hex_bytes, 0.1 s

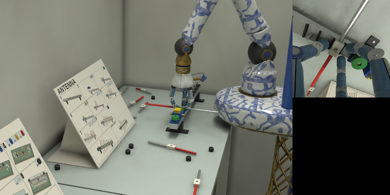R 159 634 1727, 2 100 3, -28 3 -96, 30, tips 0 -33 146, 16 9 147, -15 9 146. Base. Camera 713, 1 33 94, 100 -2 0

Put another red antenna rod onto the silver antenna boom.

7F17F174D80080181DCA6800800800800800800800800800800800800
